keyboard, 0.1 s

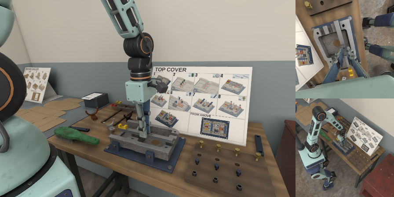R -28 283 454, 0 100 -1, -45 -1 -89, 13. Base. Camera 360, -2 34 94, 100 6 0

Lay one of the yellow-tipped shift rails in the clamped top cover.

> f1 x13
